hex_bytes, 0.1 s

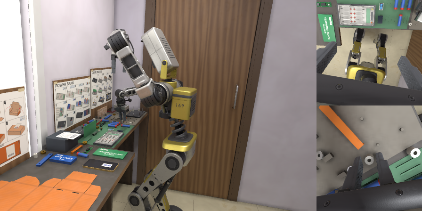R -242 484 1539, 10 98 17, 86 0 -51, 25. L -230 94 1264, 0 100 0, 37 0 93, 110. Base. Camera 515, 2 23 97, 100 -7 0

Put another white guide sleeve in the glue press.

7F980382D800800800C61800800800800800800000800800800
